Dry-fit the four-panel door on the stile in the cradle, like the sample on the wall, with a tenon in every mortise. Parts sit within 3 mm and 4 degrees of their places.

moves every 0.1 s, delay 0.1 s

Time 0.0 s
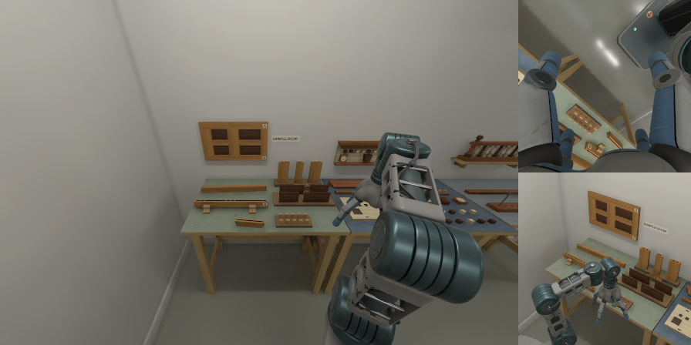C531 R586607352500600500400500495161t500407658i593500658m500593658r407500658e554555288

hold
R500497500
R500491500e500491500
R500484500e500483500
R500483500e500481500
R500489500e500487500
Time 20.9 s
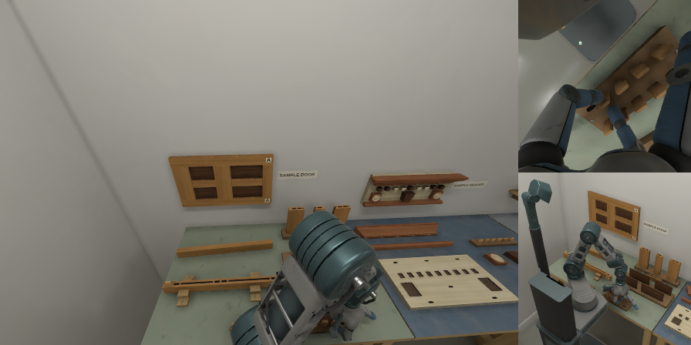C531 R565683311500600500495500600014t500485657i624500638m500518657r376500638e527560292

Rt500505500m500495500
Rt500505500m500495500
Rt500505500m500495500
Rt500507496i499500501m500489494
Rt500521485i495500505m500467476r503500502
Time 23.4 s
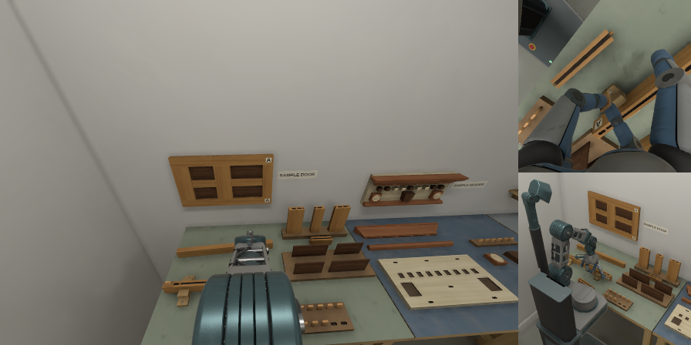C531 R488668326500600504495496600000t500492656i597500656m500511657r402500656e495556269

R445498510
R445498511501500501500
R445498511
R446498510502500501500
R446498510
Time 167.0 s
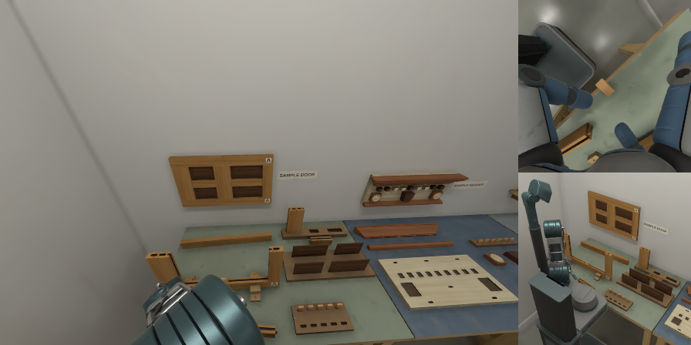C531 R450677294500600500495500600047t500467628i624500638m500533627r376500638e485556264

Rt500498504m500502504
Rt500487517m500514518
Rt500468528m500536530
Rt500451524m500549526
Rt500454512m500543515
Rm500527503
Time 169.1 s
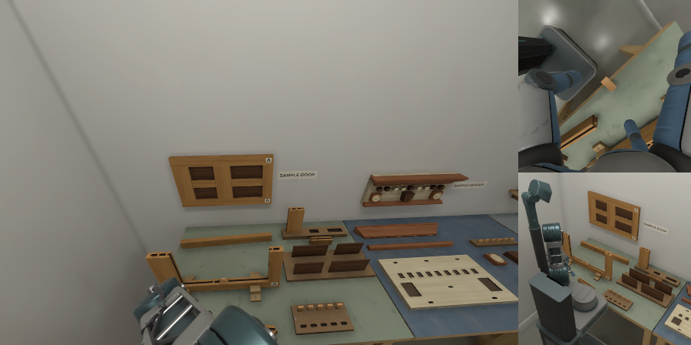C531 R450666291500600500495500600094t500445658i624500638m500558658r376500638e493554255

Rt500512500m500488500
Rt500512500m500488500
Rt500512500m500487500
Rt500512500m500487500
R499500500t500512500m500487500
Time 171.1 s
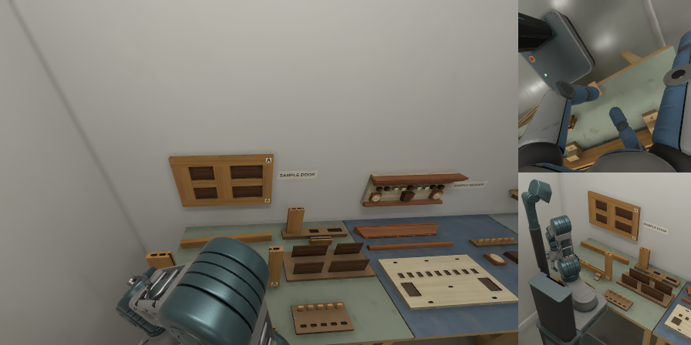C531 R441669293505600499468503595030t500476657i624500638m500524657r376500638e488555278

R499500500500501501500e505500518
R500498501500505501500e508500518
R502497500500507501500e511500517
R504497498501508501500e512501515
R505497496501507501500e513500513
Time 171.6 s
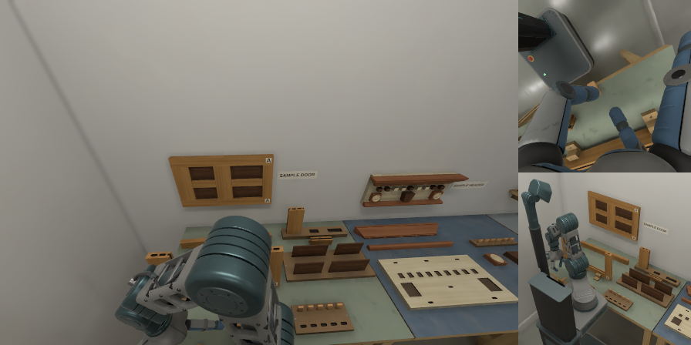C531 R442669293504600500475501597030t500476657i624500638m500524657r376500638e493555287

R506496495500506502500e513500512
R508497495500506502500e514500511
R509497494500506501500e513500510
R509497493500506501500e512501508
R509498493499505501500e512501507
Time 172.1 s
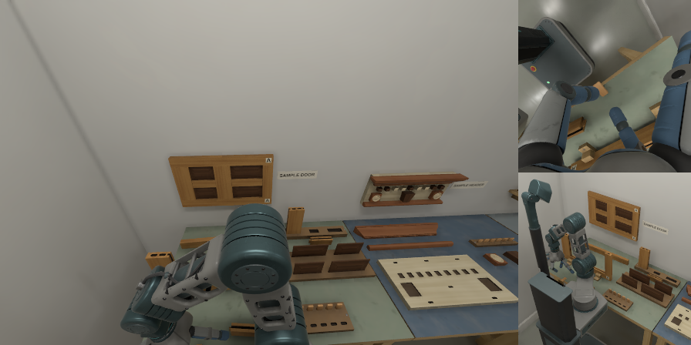C531 R445667290502600501486500599030t500476657i624500638m500524657r376500638e500555292

R509498493499504501500e511501506
R508498494500504500500e509500505
R507498495500503500500e508500504
R506499495500503500500e507500503
R505499496
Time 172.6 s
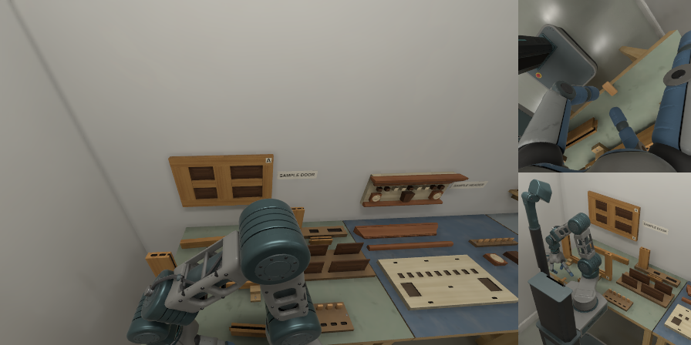C531 R449666287500600500493500600030t500476657i624500638m500524657r376500638e505555294

R504500497499501500500
hold
hold
R500503498508500501500
R500506496516500501500
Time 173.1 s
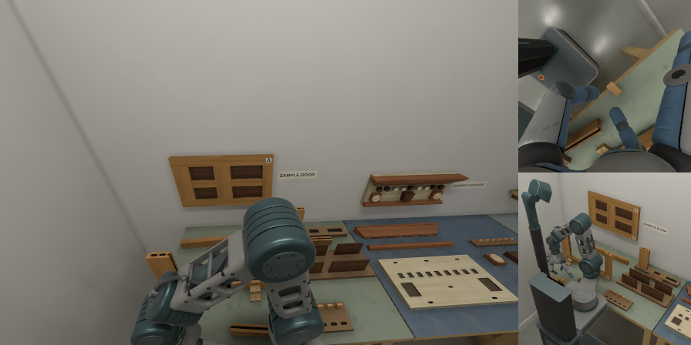C531 R451666286500600501495499600030t500476657i624500638m500524657r376500638e505555293

R500506494519500501500
R500506495519500501500
R501507496519500501500
R500507495520500501500
R500507494520500501500
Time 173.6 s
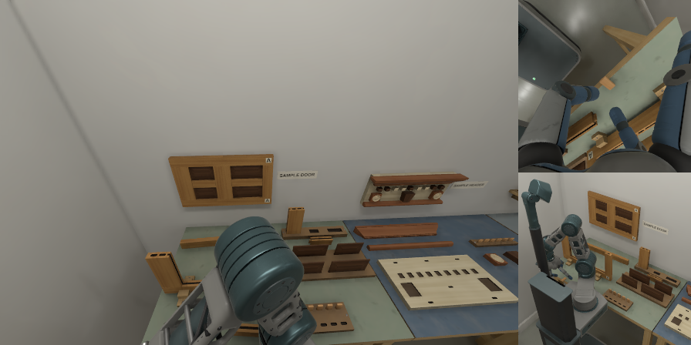C531 R451670284499594534495466594030t500476657i624500638m500524657r376500638e494557279

R501508495519500501500
R501508496519499502500
R500508495519499501500
R500507495519500501500
R500507495519500501500
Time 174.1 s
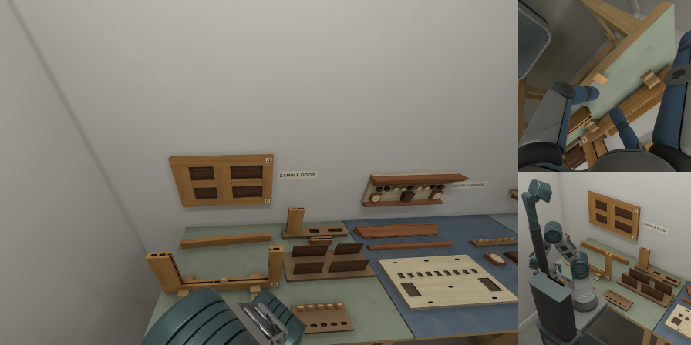C531 R451674282497576565496435576030t500476657i624500638m500524657r376500638e481565255

R501508496519500502500
R501508496518500502500
R501508496518500501500
R500509496519499501500
R500509496519499501500
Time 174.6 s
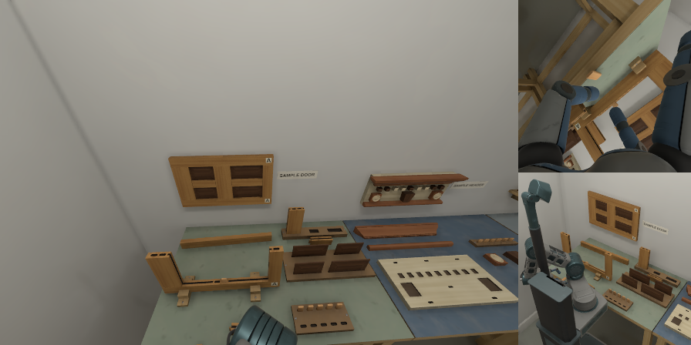C531 R451677281496549587498413549030t500476657i624500638m500524657r376500638e473583228

R501508496518500501500
R501508496518500501500
R500509496519500501500
R500509496519500501500
R500510497517500500500
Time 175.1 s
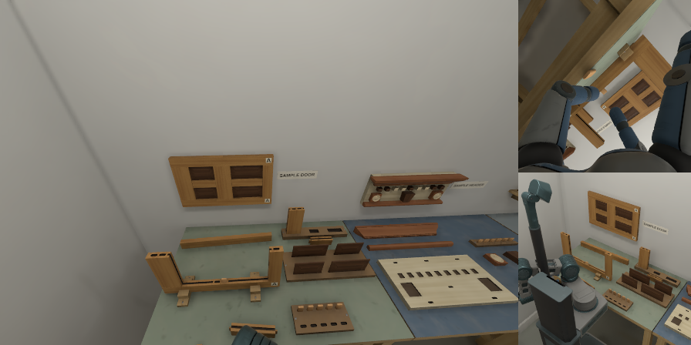C531 R451681279495516599500401516030t500476657i624500638m500524657r376500638e469611208

R501513499510499500500
R501517500
R500519501500500500500
R500519500500500500500
R500519500
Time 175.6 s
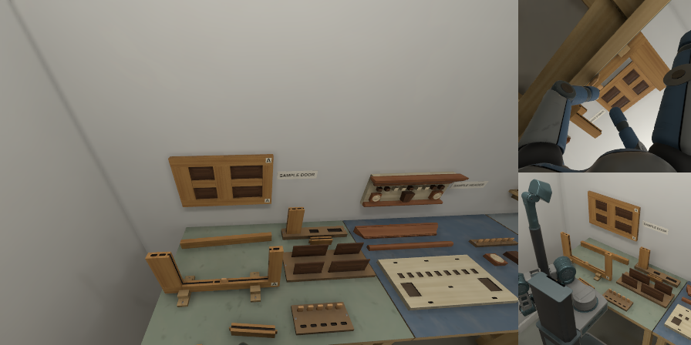C531 R451689279495503600500400503030t500476657i624500638m500524657r376500638e469627203

R500518500
R500511500
R500504500
hold
hold
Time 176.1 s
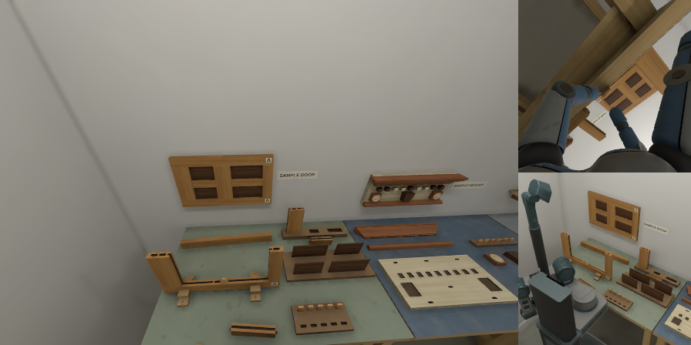C531 R451695279495503600500400503030t500476657i624500638m500524657r376500638e469632203

R499499507
R499499513
R499500517
R500500517
R500499516
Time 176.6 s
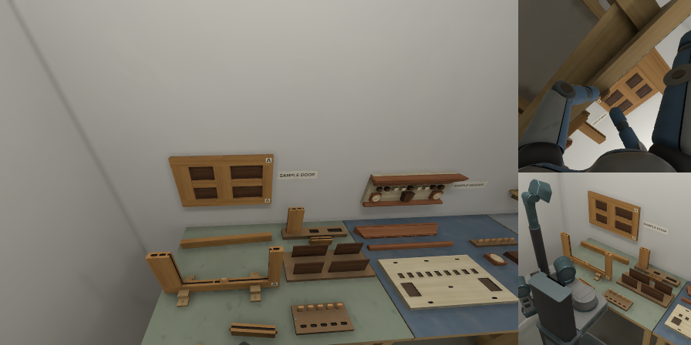C531 R451695284495503600500400503030t500476657i624500638m500524657r376500638e467631207

R499499514
R499500509
hold
hold
Rt500505500m500495500
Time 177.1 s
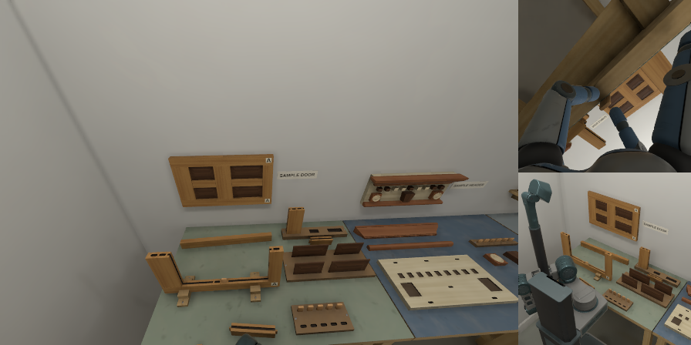C531 R450695289495503600500400503030t500476657i624500638m500524657r376500638e465631209

hold
Rt500505500m500495500
Rt500505500m500495500
Rt500505500m500495500
Rt500505500m500495500
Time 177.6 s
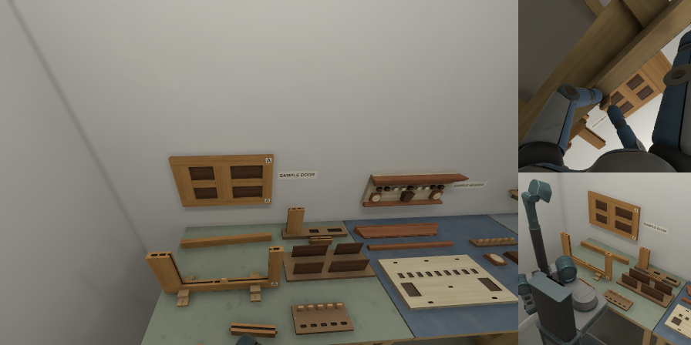C531 R450695289495504600500400504015t500483657i624500638m500517658r376500638e465631209

Rt500505500m500495500
Rt500505500m500495500
Rt500505500m500495500
Rt500505500m500497500
R500499501t500514491i498500502m500478486r502500501
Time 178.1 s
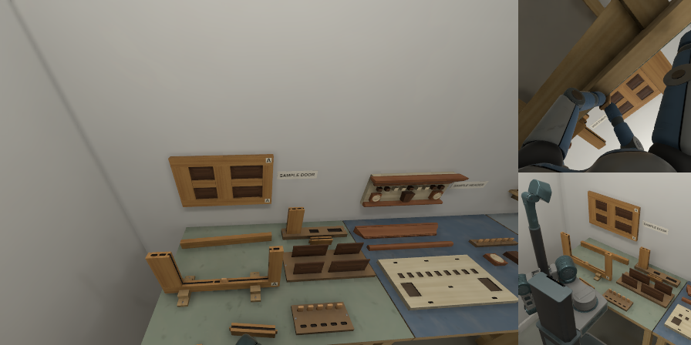C531 R450695289495504600500400504005t500489658i624500638m500513659r376500638e465631209

Rt500527479i495500504m500458464r504500504
Rt500535467i493500506m500448443r507500506
Rt500534470i493500506m500450446r507500505
Rt500534471i493500505r507500505
Ri493500505r507500505
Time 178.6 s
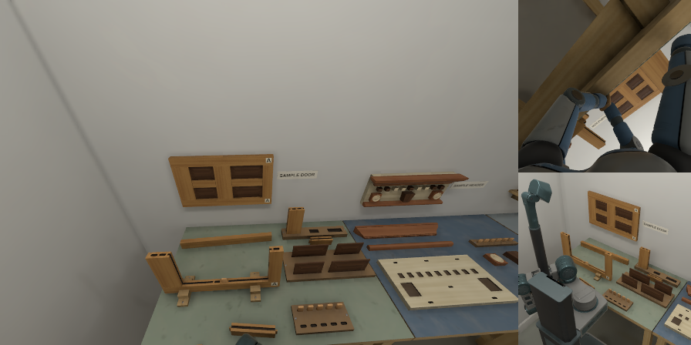C531 R450694289495503600500400503000t500492655i617500645m500511657r384500645e465631209

Ri493500505r507500505
Ri493500505r507500505
Ri493500505r507500505
Ri493500504r507500504
Rt500533472i495500503r507500504
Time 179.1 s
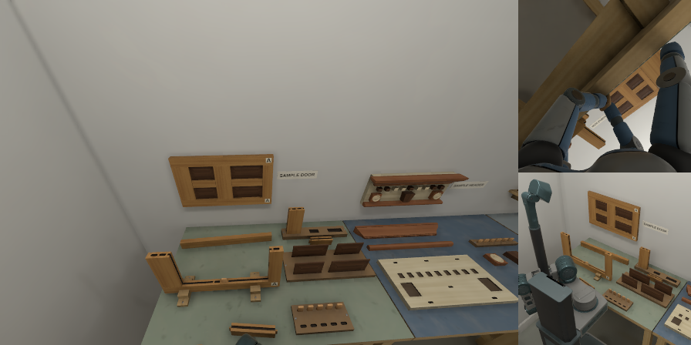C531 R450694289495503600500400503000t500492655i606500652m500511657r394500652e465631209

hold
Ri496500502m500450446r506500503
hold
hold
Ri497500501r502500501
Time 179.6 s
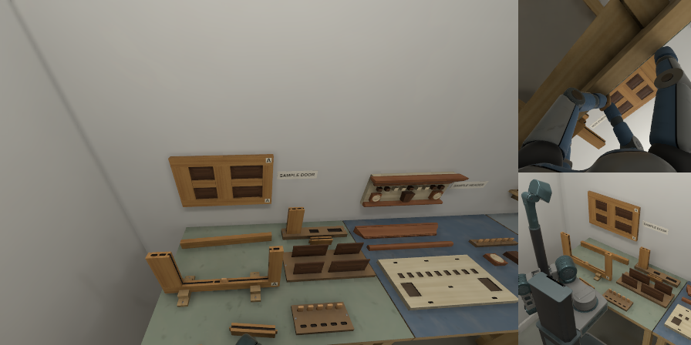C531 R450694289495503600500400503000t500491655i600500655m500511657r402500656e465631209

hold
Ri497500501m500450445
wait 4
R500499500
R500493500
R501487500
R501483500
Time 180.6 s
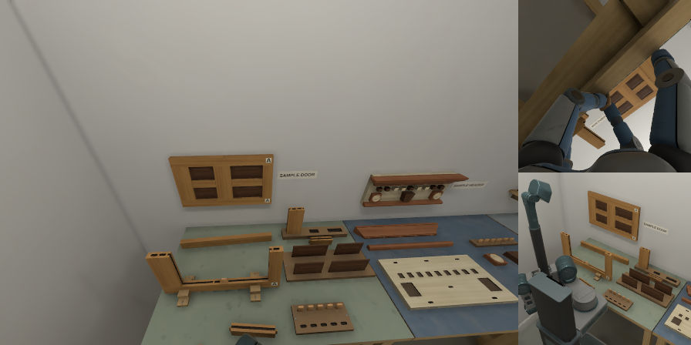C531 R450692289495504600500400504000t500491655i597500656m500511657r402500656e465628209

R500483501499500500500
R499486502493500500500
R500490503487500500500
R501491504485500499500
R500492503485500499500t500533473m500450444
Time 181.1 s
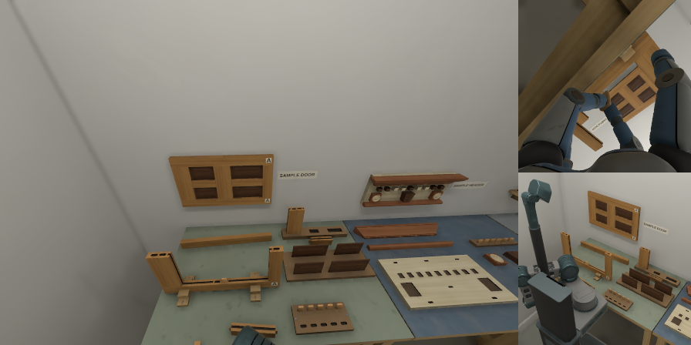C531 R450686290494516598499401516000t500491655i597500656m500511657r402500656e466609215

R500492503485501499500
R500492504484501499500
R500492505484500499500
R500492505485500499500
R500492504485500499500
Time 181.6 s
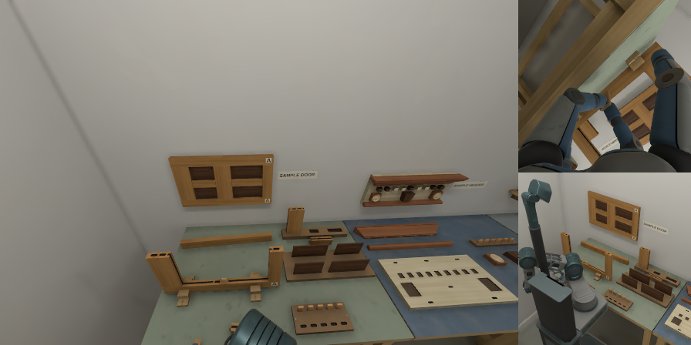C531 R450682292495547588497412547000t500491655i597500656m500511657r402500656e469586232

R500492504484500499500
R500492504484501499500
R500492504485501499500
R499492504485500499500e521474547
R500492505484500499500e525479551
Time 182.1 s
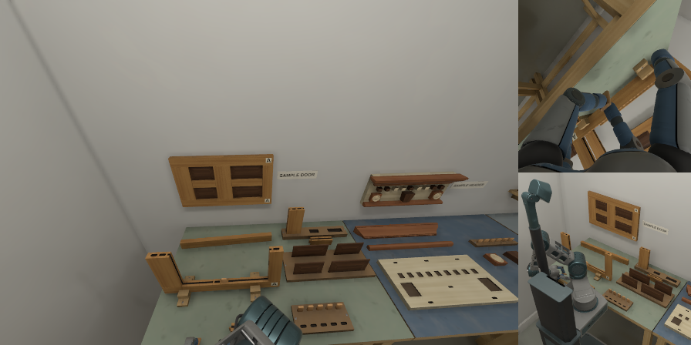C531 R450678293496570571496429570000t500491655i597500656m500511657r402500656e477568255

R501492506484500499500t500532474m500450443e526482549
R500493505484500499500
R499493504484501499500
R500493504484501499500
R500493505484500499500
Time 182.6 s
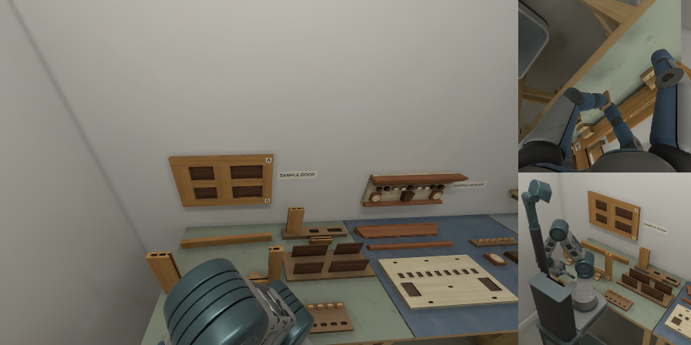C531 R450674295498588547496453588000t500491655i597500656m500511657r402500656e490560278

R500493505484500499500
R500493505485500499500
R500493505485500499500
R500493505484501499500
R500493505483501499500
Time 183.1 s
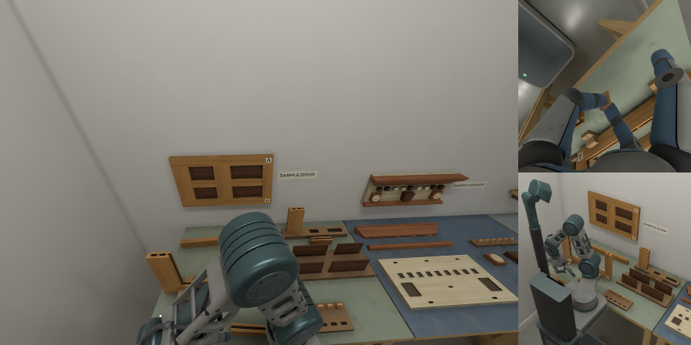C531 R450671297499597523495477597000t500491655i597500656m500511657r402500656e501557292

R500493505484500499500
R499493505485500500500
R500496503491500500500
hold
R500500499499500500500m500450442
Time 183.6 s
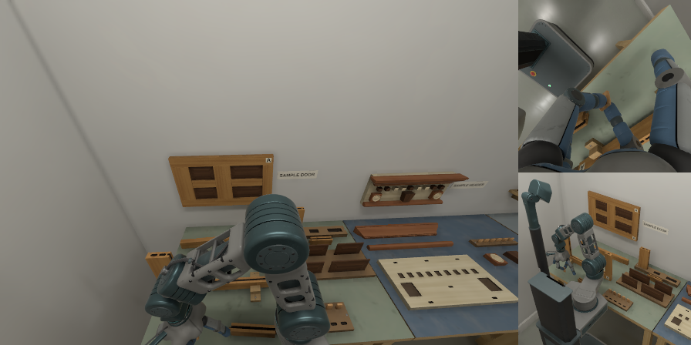C531 R450668298500600501495499600000t500491655i597500656m500511657r402500656e505556298

hold
hold
R502499510
R504499522501500500500
R506498536
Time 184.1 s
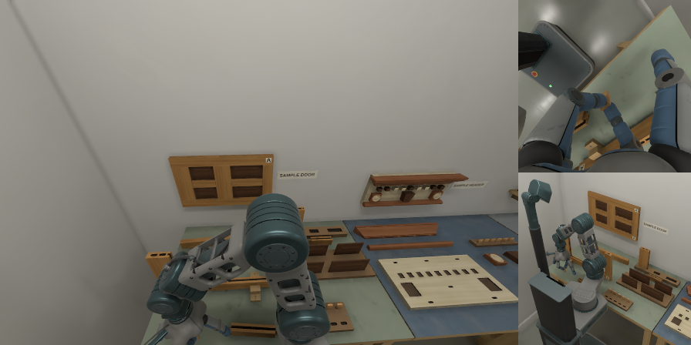C531 R451668303500600500495500600000t500491655i597500656m500510657r402500656e506557300

R508497546502500500500
R510496552
R510496554502500500500
R510496554502500500500
R509498550503500500500
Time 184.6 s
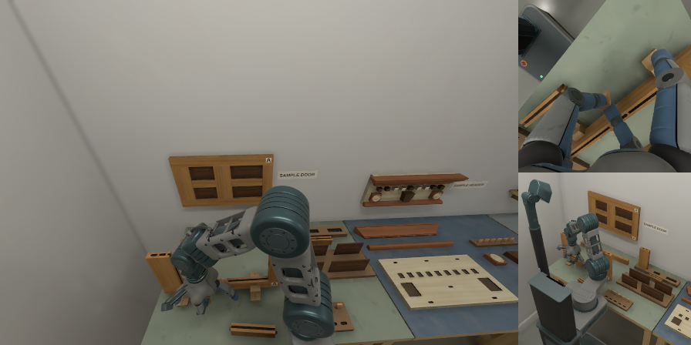C531 R455666327500600503495497600000t500491655i597500656m500510657r402500656e510558308

R506503536
R503508522
R501507510
hold
Rt500532475m500450441
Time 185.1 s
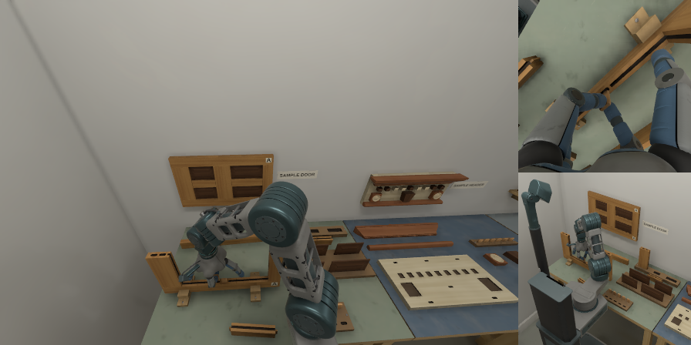C531 R458668341500600505495495600000t500491655i597500656m500510657r402500656e509559312

R500500499
hold
R500503499
R500505499
R500507499
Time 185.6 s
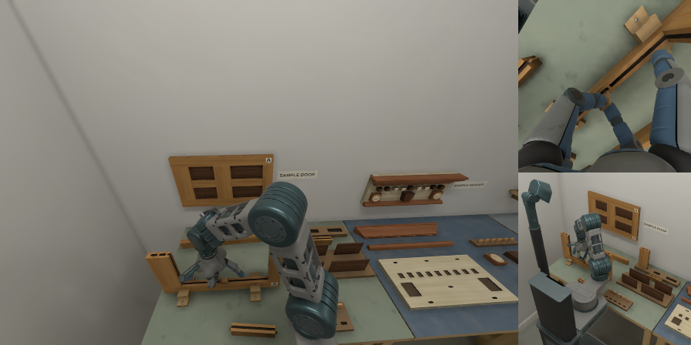C531 R458669341500600505495495600000t500491656i597500656m500510657r402500656e508559312

R500507500
R500508500501500500500
R501509499
R501511499
R502512499
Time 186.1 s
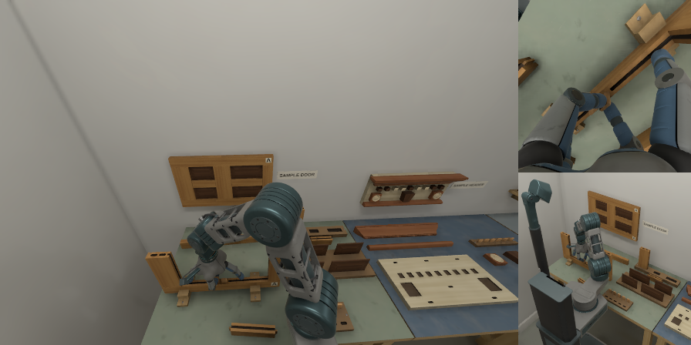C531 R457673341500600506495494600000t500491655i597500656m500510657r402500656e506560313

R502515498
R502517498
R502518498
R502517498t500534471m500451448
R502518498
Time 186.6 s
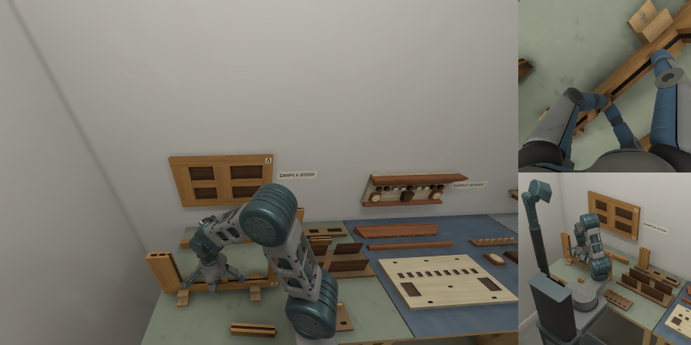C531 R457677341499600507495493600000t500492655i597500656m500511656r402500656e504561314

hold
hold
R501509499t500518488m500470479
R500502500t500500501m500500501
R500500500t500498500m500502500
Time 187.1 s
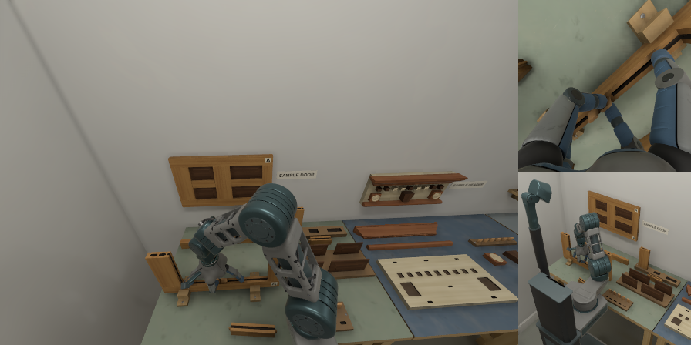C531 R457676341499600507495493600001t500492655i597500656m500512656r402500656e504561314

Rt500496500m500503500
hold
R500499501m500501499
R500491500
R501483501t500499500i503500498r497500498
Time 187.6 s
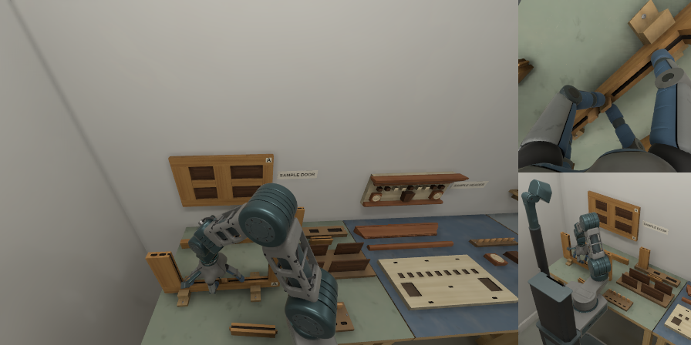C531 R458676341500600506495494600009t500488655i597500656m500515657r402500656e505561313

R506476508t500497501i513500493m500502500r486500492
R511473517t500496502i515500491m500502501r485500491
R514478521t500496502i519500488m500502501r485500491
R512485520t500497502i515500489m500502501r487500491
R508493513t500498501i512500491r489500492
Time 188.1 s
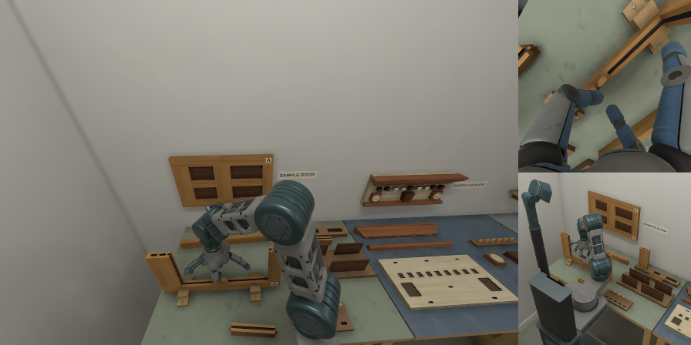C531 R462664348499600506495494600015t500483657i614500646m500517657r387500647e514558313

Rr492500493
Ri504500497
Rr497500497
Rt500499500
Rt500489504i496500504m500511504r503500503
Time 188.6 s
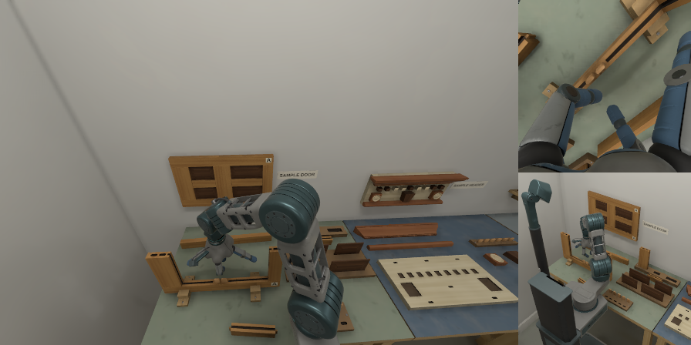C531 R464663350500600506495494600018t500482657i624500638m500518657r377500639e514558313

Rt500465507i486500510m500535507r513500510
Rt500442504i476500516m500560504r523500516
Rt500438497i474500516m500564497r526500516
Rt500457493i481500510m500547493r520500510
Rr511500505
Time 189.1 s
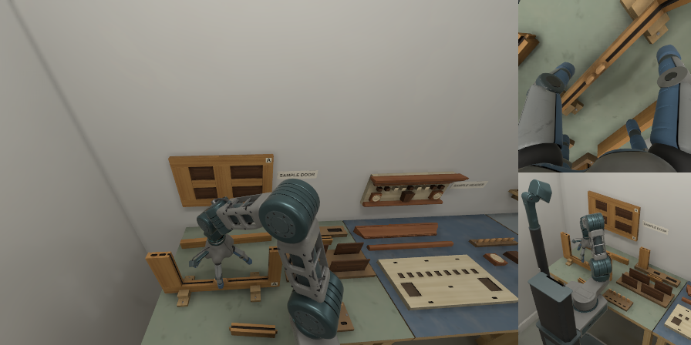C531 R464663350500600506495494600152t500413660i598500656m500584661r402500656e514558313

hold
hold
R507497505500498500500t500506499i493500500m500495499r507500500
R516493512499496500500t500512500i487500500m500488500r512500500
R528488520498493500500i488500500r512500500
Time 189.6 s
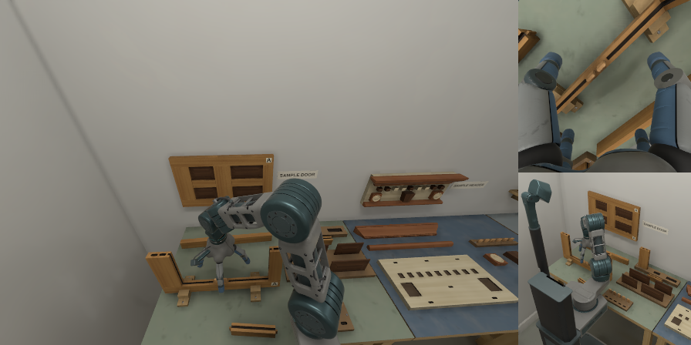C531 R467661352500600506492494600156t500413658i588500658m500588658r412500658e517558314

R536485526498491500500t500511500i488500500m500489500r511500500
R540484529499490500500t500511500i488500500m500489500r511500500
R542483531499489500500t500511500i488500500m500489500r511500500
R543483531498489499500t500511500i488500500m500489500r511500500
R543483531498490499500t500511500i488500500m500489500r511500500
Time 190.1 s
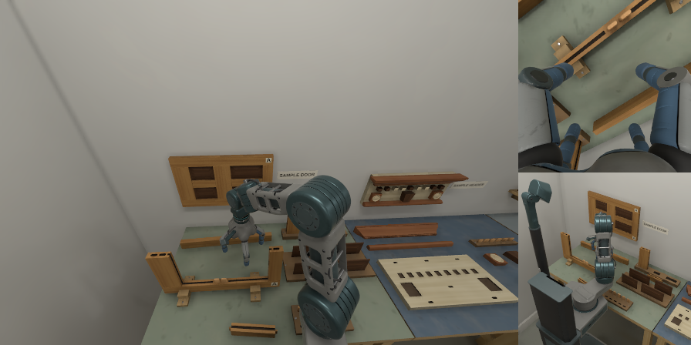C531 R488653367499600502473497596122t500430658i570500658m500571658r429500658e530557316

R542483531499490499500t500511500i488500500m500489500r511500500
R542483531499489499500t500511500i488500500m500489500r511500500
R542483530499489499500t500511500i488500500m500489500r511500500
R542483531500489500500t500511500i488500500m500489500r511500500
R542483531500489500500t500512500i488500500m500488500r512500500
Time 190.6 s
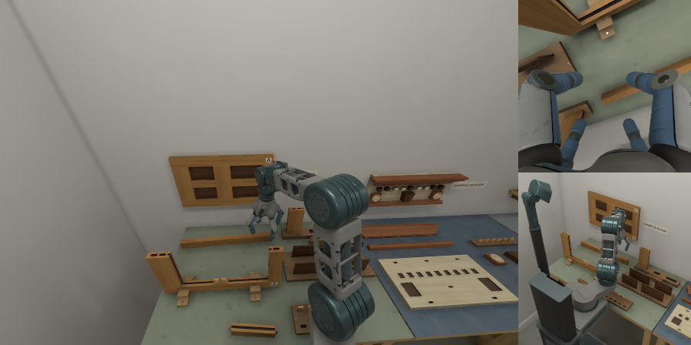C531 R511643384499600500454499589090t500447658i553500658m500556658r444500658e540558320

R542483531500490499500t500505500i495500500m500488500r512500500
R542483531500490499500t500506500i495500500m500495500r505500500
R542483530500489499500i497500500m500495500r505500500
R543483531500489500500t500508498i489500498m500491498r509500498
R541485530500489500500t500502499i498500499m500498499r502500499
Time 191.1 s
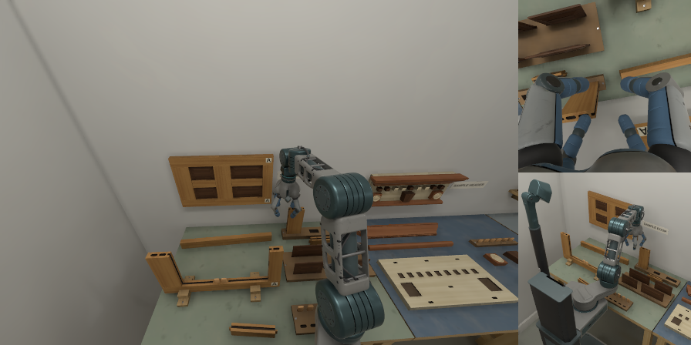C531 R534634400500600500437500577068t500457658i543500658m500544658r456500658e547562330

R535498525501489500500t500499500m500499500r501500500
R525512519501490499500i503500501
R513520510500493499500
R504521504
R500514500501499500500
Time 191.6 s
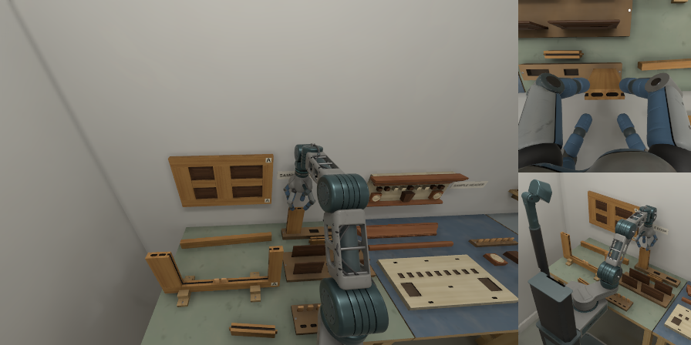C531 R546640409500600499426500567068t500457658i543500658m500543658r457500658e551567337

hold
hold
R499500500
hold
hold
R500507500t500505500i495500500m500494500r505500500e503503501
